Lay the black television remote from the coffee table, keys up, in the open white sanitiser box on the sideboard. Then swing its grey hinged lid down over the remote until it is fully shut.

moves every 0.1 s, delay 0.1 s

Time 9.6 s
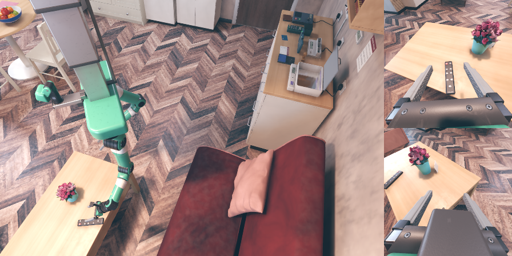C555 R325906487433560456457517589080e409833541 L333909357421560494492500600080e400854416

R500530500e500530500 L500530500e500530500
R500529500e501529500 L500529500e500530501
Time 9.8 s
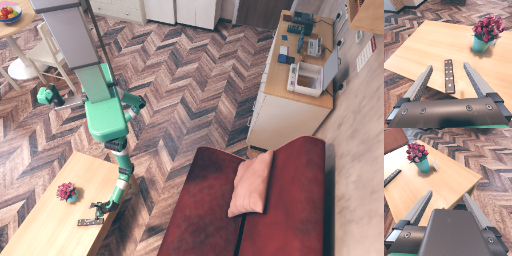C555 R325911487433560456457517589080e409838541 L333913357421560494492500600080e400858416

R500529500e501529500 L500529500e500530501
R500530500e500530500 L500530500e500530500
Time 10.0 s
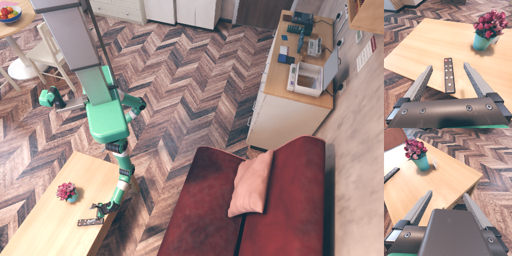C555 R325915487433560456457517589080e408842541 L333918357421560494492500600080e400862416

R500530500e500530500 L500530500e500530500
R500529500e500530500 L500529500e500530500
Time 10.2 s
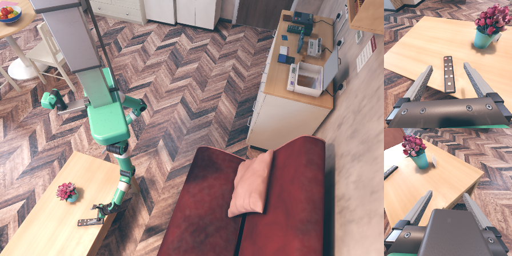C555 R325920487433560456457517589080e409847541 L333922357421561494492500600080e400867416

R500528500e501529501 L500527500e500530501
R500525500e502528501 L500525500e500530502
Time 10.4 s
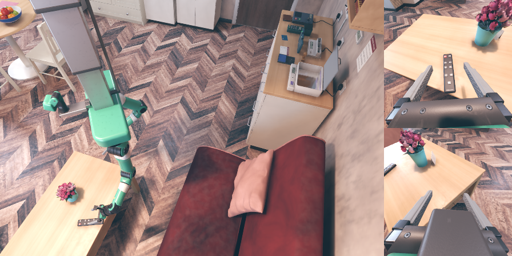C555 R325924487433560456457517589080e409851541 L333927357421560494492500600080e400871416

R500520500e502524502 L500521500e501527502
R500514500e502518501 L500515500e500520501
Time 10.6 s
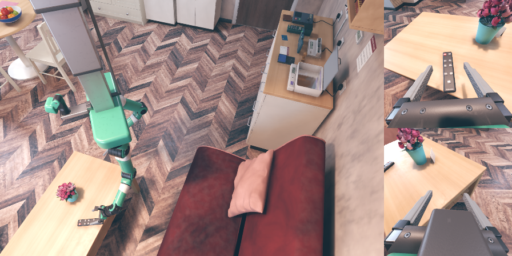C555 R325928487433560456457517589080e409855541 L333930357421561494492500600080e400876416

R500508500
hold
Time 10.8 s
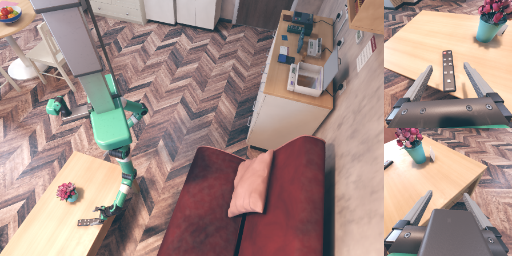C555 R325930487433560456457517589080e409859542 L333933357421561494492500600080e400880416

hold
hold
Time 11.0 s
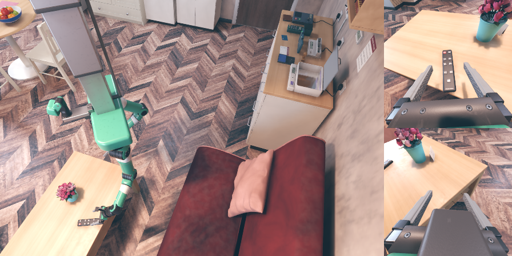C555 R325930487433560456457517589080e409860542 L333933357421561494492500600080e400881417

hold
L494510499
L487521498
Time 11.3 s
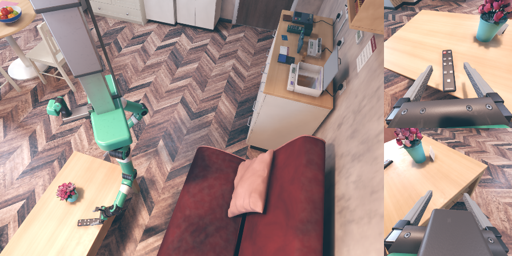C555 R325931487433560456457517589080e409860542 L333933357421560494492500600080e400881417

L479533497
L475541495499500500500
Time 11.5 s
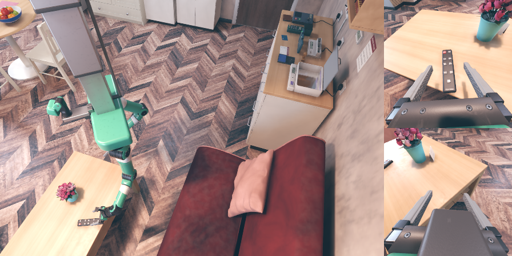C555 R325931487433560456457517589080e409860542 L332935357421560494492500600080e400881415

L476541496
L480538497
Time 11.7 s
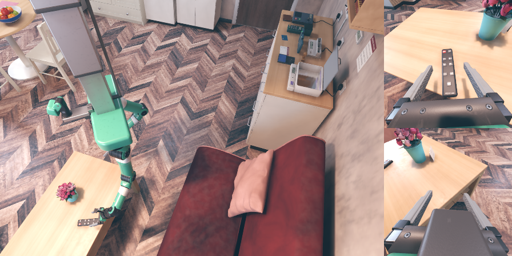C555 R325931487433560456457517589080e409860542 L328941356420560494492500600080e398881412

L485533498
L489529498500499499500
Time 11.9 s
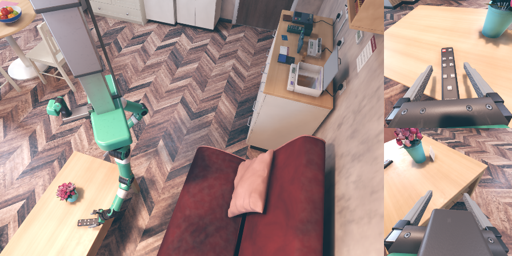C555 R325931487433560456457517589080e409860542 L324948355420560493492500600080e395879406

L493520499
hold
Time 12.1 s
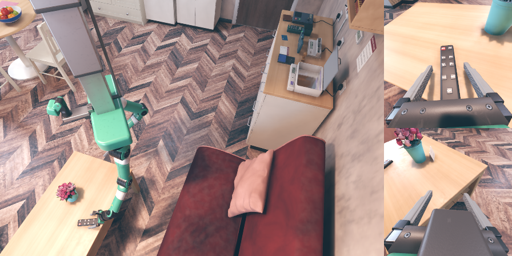C555 R325931487433560456457517589080e409860542 L323951355420560493492500600080e393879404

L498505500
hold
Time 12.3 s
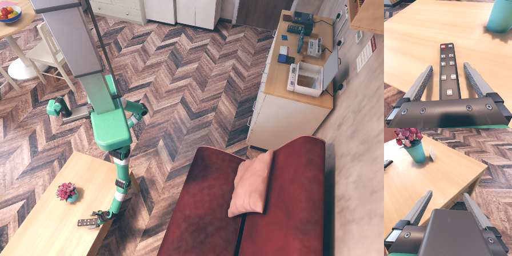C555 R325931487433560456457517589080e409860542 L322954355421560493491500600080e392878401

hold
hold
